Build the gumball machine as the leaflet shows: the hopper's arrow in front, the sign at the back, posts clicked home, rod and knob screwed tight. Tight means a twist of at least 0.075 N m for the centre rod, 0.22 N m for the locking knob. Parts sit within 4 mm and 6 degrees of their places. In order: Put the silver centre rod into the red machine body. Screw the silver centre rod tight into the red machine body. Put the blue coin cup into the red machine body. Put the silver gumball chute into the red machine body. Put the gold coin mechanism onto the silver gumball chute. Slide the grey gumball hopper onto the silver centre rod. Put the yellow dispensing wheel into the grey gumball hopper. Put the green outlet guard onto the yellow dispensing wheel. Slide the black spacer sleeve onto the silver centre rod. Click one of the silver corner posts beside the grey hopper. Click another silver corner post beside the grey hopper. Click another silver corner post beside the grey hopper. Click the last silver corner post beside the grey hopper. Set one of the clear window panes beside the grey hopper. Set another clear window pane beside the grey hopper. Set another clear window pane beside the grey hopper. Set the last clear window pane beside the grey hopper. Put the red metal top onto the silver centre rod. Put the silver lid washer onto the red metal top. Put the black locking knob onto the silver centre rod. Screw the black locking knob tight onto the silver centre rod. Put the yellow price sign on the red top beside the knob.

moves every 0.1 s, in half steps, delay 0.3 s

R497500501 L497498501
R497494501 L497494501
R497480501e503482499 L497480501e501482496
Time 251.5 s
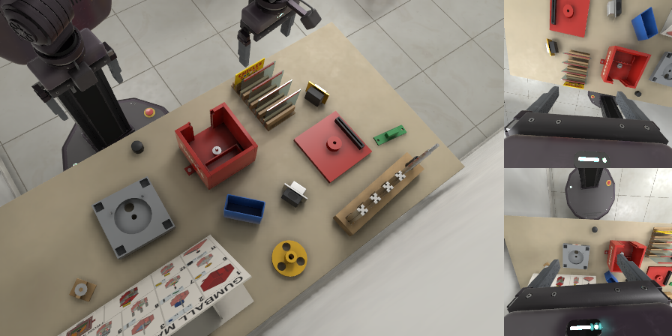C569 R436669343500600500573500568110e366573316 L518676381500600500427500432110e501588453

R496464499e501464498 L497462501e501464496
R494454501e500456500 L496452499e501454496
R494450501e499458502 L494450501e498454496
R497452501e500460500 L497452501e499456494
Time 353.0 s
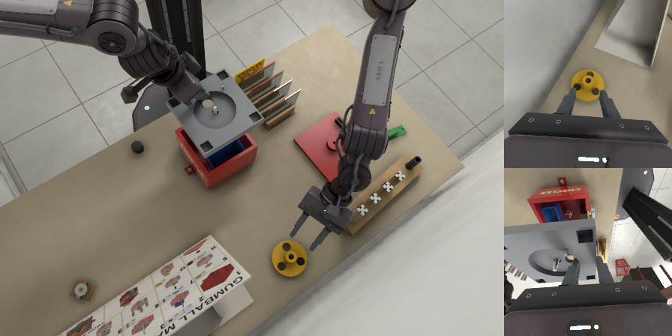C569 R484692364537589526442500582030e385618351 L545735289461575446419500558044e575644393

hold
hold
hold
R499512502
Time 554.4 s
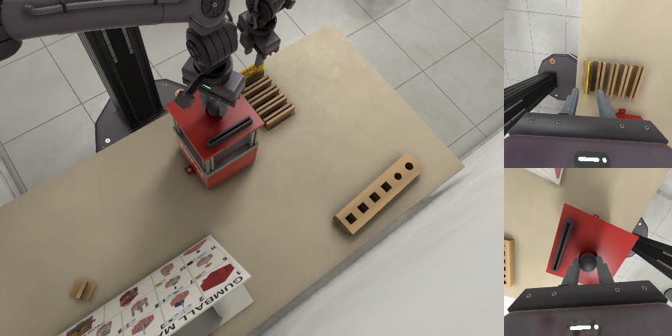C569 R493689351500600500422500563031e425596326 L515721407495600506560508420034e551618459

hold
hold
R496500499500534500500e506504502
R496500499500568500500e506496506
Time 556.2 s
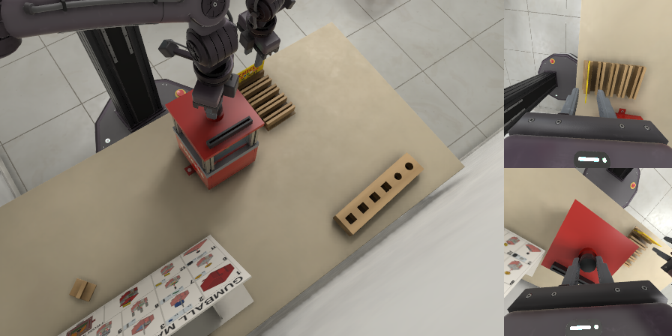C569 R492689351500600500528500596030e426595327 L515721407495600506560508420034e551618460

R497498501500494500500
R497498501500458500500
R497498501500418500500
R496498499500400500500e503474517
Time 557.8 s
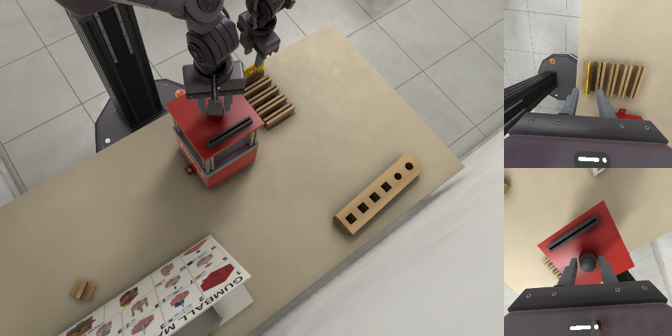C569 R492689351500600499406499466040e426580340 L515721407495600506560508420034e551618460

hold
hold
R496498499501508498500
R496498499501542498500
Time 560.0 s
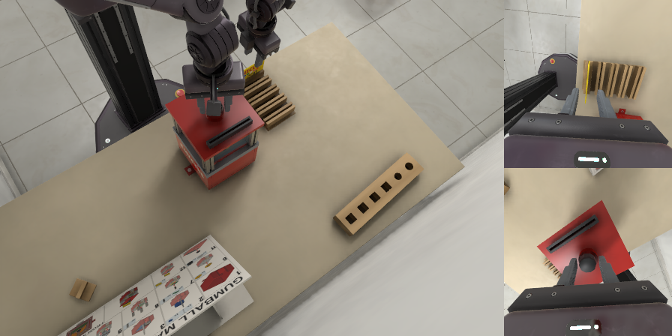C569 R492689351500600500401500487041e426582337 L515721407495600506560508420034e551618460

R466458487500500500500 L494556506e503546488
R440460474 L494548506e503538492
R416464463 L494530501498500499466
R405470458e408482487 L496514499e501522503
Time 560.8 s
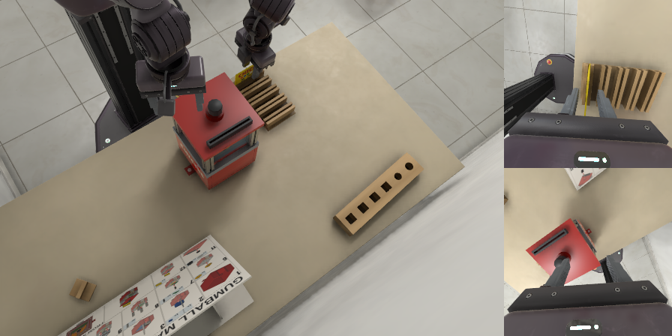C569 R470674340501600500401501486070e399574333 L514736408495600506560508420034e552630458

R415492462e419530484
R443510477e453534481
R475522491e488528482
R494518498e504512491
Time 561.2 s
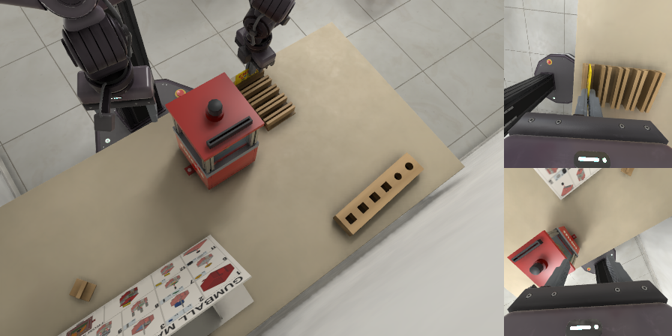C569 R451670331501600500401501486070e377580328 L514736408495600506560507420002e552630458

hold
hold
hold
hold
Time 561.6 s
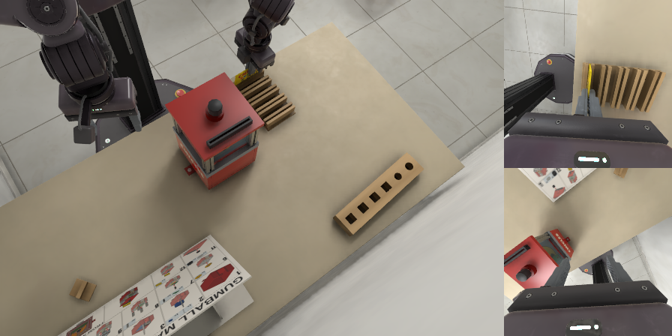C569 R448674330500600500401500486070e375584326 L514736408495600506560507420002e552630458

hold
L497484501
L497468501
L499454502
L499440502
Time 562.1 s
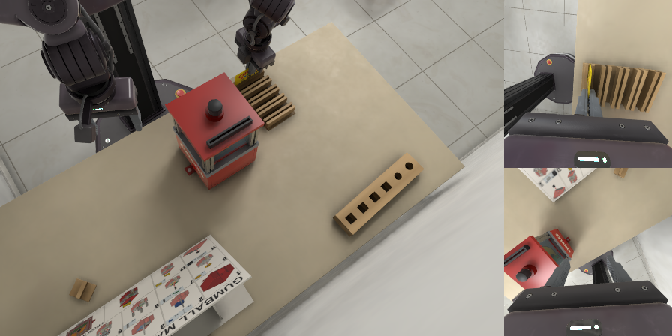C569 R448674330500600500401500486070e375584326 L514736408495600506560507420002e552630458

L500420500
L501404496e495456511
L503398488500502500500e492436504
L507398478e488420497
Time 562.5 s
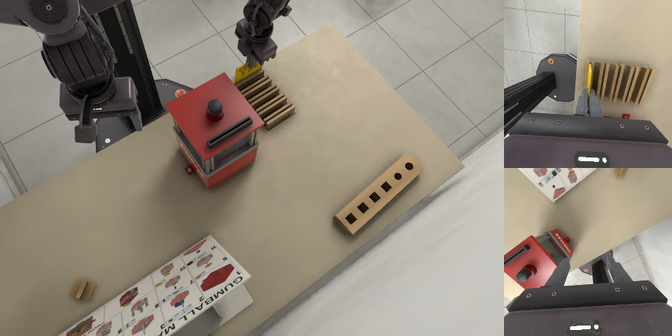C569 R448674330500600500401500486070e375584326 L514724408495600506560507420002e552624463

L513404463498500499500e481416482
L517414446e479420469
L521430430498500499500e477432448
L521442415498502499500
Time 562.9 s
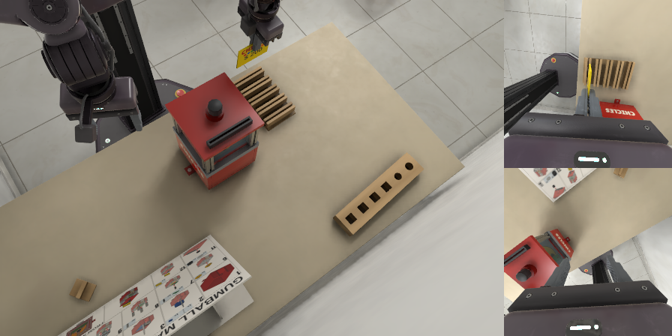C569 R448674330500600500401500486070e375584326 L516701404495600505559506420002e549608463

L511446411498502499500e474452430
L501446412497500498500e466446429
L493444413e463456430
L486442413497502498500e461466428
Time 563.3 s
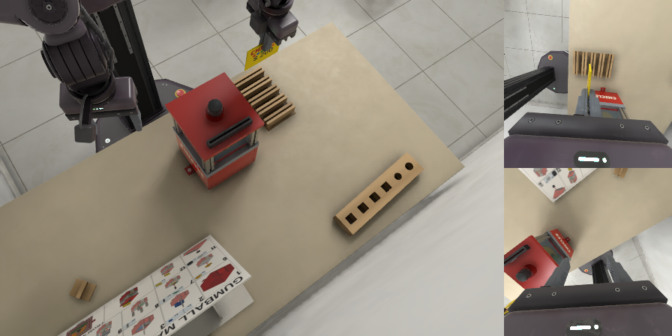C569 R448674330500600499401500486070e375584326 L521686387496600504559506419002e544595451

L477444415497502498500e450458431
L472444416e445458432
L464444421497500498500e445472432
L455448424e445482435
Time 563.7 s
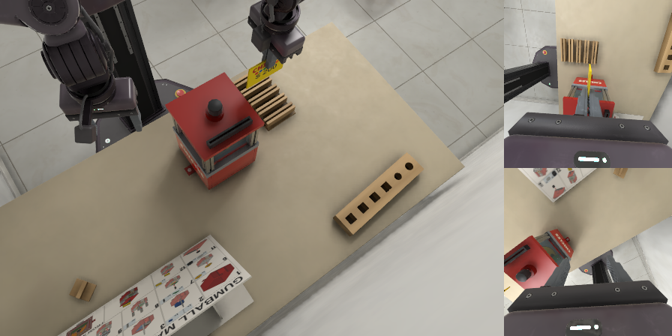C569 R448674330500600500401500486070e375584326 L519674367498600502558503419002e535585435

L442458428e435480435
L439476433498500499500e432484440
L453522452497502498500e462508448
L470564473
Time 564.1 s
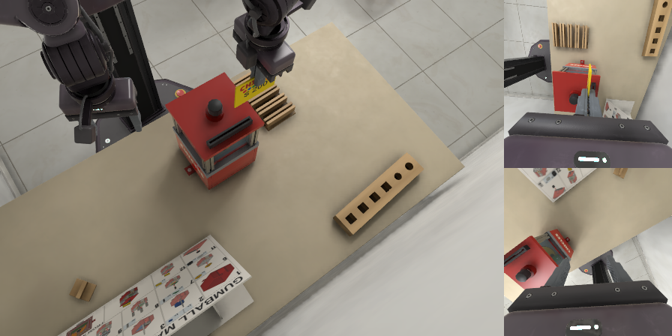C569 R448674330500600500401500486070e375584326 L510662349499600501558502419002e521579421

L488568489
L500548500e517534482
L502522504e513522492
L499506504e503508495
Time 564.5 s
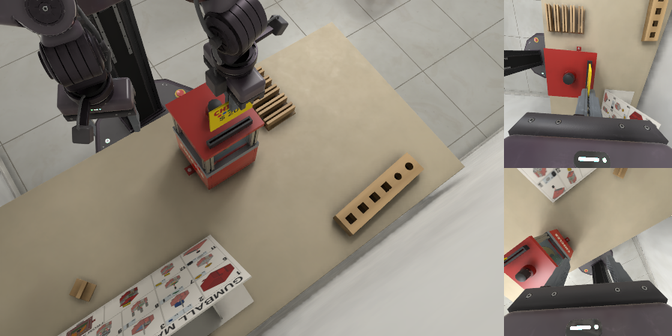C569 R447674330500600500401500486070e375584326 L501670339500600500557500418002e517583412

L497498505e498502496
Le498502496
hold
hold
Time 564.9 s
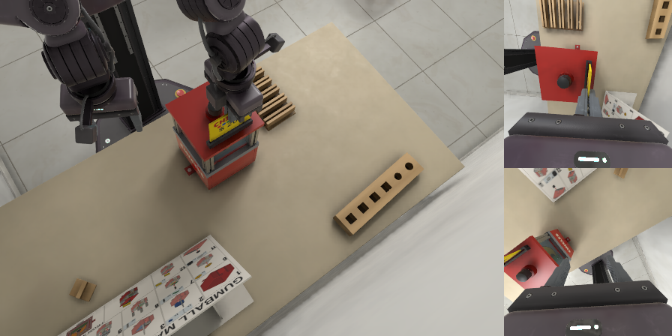C569 R448674330500600500401500486070e375584326 L501674339500600500558500418002e519585411

hold
L504498505
hold
hold
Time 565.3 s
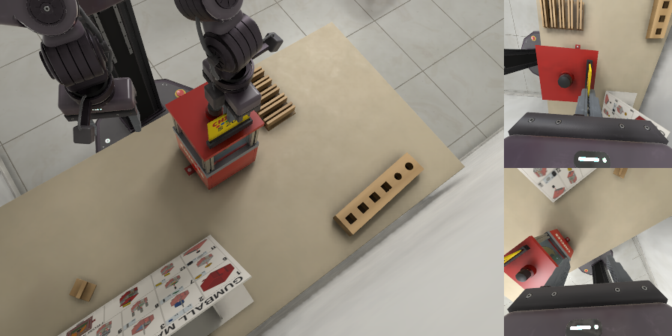C569 R447674330500600500401500486070e375584326 L501674339500600500558500418002e519585411

hold
L499506504
L499512504
hold
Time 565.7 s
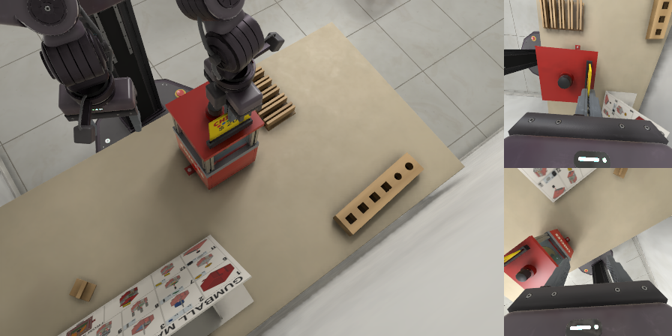C569 R447674330500600500401500486070e375584326 L501674339500600500558500418002e519585411

L501502503
hold
hold
hold
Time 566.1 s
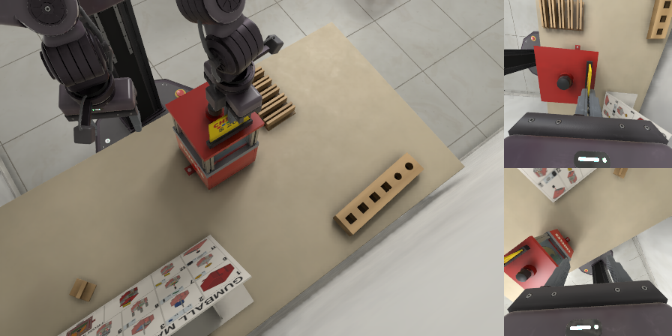C569 R447674330500600500401500486070e375584326 L501676339500600500558500418002e519586411

hold
hold
L499498504
hold
hold
L499506504
L498512503
L499510504
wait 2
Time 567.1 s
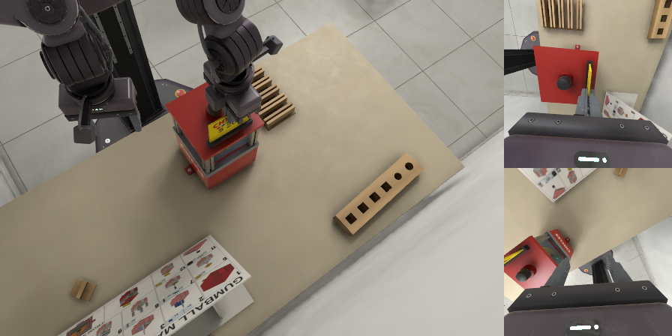C569 R447674330500600500401500486070e375584326 L501677339500600500558500418002e520587410

hold
L499506504
L499512504
L501514506
L501510506
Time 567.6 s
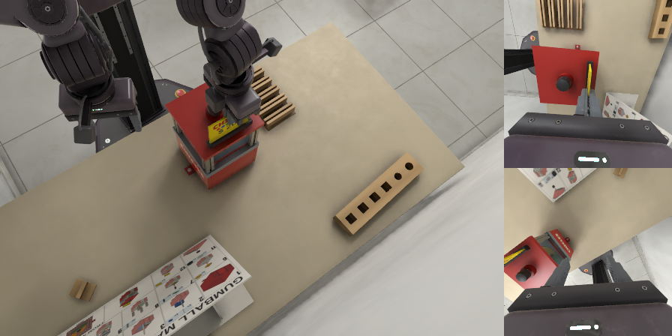C569 R447674330500600500401500486070e375584326 L501678339500600500558500418002e520587410

L499506504
hold
hold
L499500504500500500511
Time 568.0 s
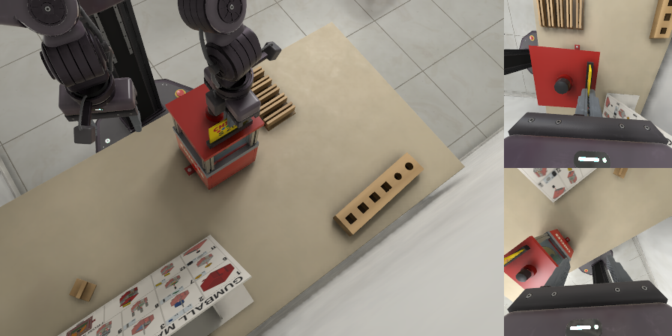C569 R447674330500600500401500486070e375584326 L501681339500600500558500418002e521588410

hold
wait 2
R501498503
hold
hold
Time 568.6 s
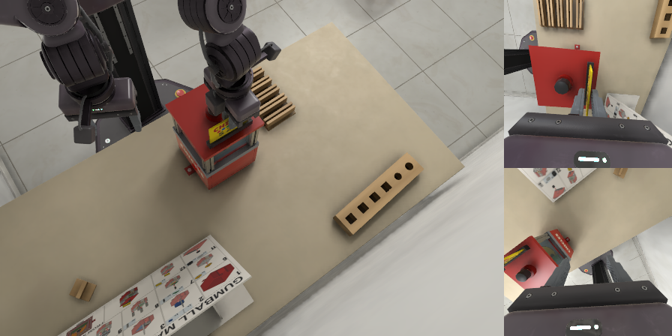C569 R447674330500600500401500486070e375584326 L501681340500600500558500418013e521588410

hold
L499484504
L501468506499500502540
L511460512500500500540
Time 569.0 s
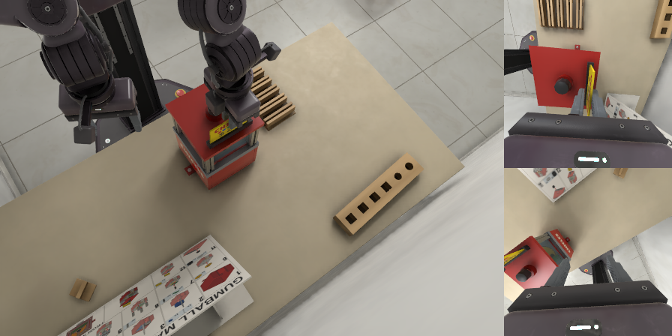C569 R447674330500600500401500486070e375584326 L501681339500600500558500418013e521588410

L523458523500500500540
L548468544500500500540
L573482560500500500540
L580496568500500500540
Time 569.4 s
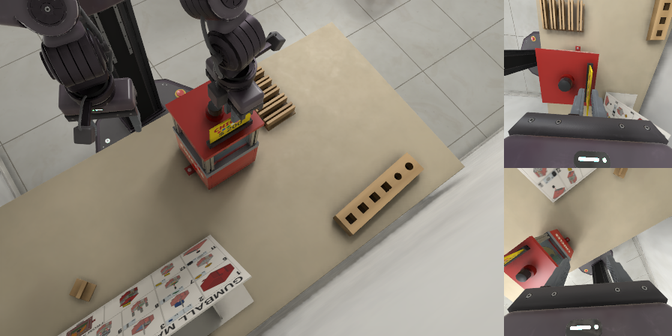C569 R447674330500600500401500486070e375584326 L503673342500600500558500418013e521584414

L575502564500500500533
L554510548
L531514530
L513510513
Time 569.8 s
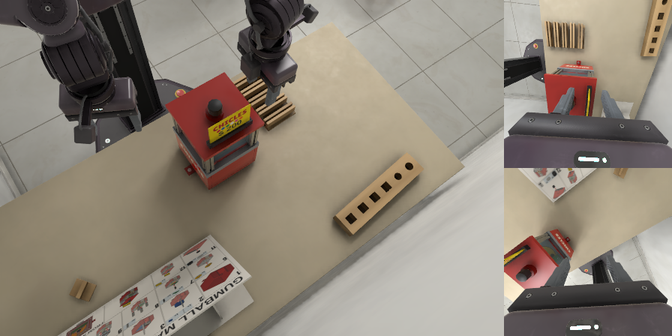C569 R448674330500600500401500486070e375584326 L520671355500600499558500418053e530583429

L502502504
hold
hold
hold
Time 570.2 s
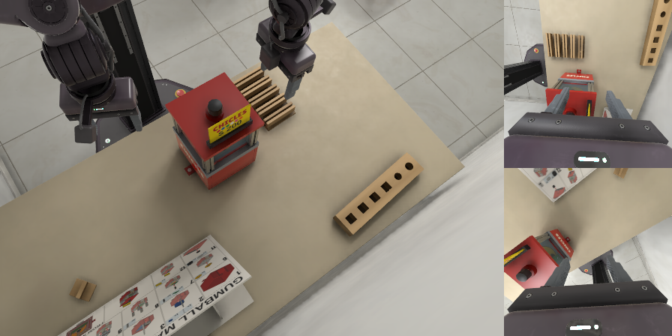C569 R448674330500600500401500486070e375584326 L524674359500600500558500418070e533584432

hold
hold
hold
hold
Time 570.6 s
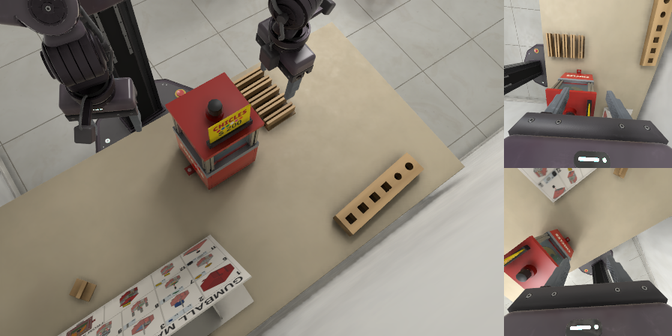C569 R448674330500600500401500486070e375584326 L524674359500600500558500418070e533584432

hold
hold
hold
hold
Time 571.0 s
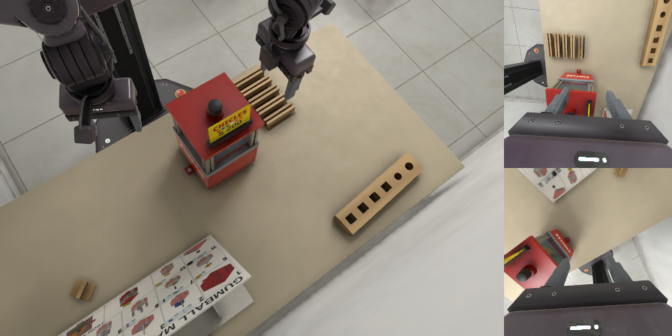C569 R448674330500600500401500486070e375584326 L524674359500600500558500418070e533584432

done
